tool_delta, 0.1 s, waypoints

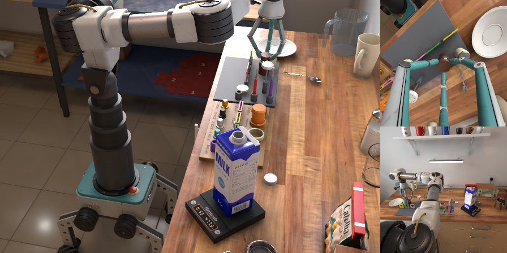R 259 776 1340, 0 100 0, 98 0 21, 33, tips 0 -22 198, 20 12 199, -21 12 199. Base. Camera 1770, 0 63 77, 100 0 0

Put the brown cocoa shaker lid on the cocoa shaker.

R502499504500500500486t500518495i474485489m527486490 B500500500
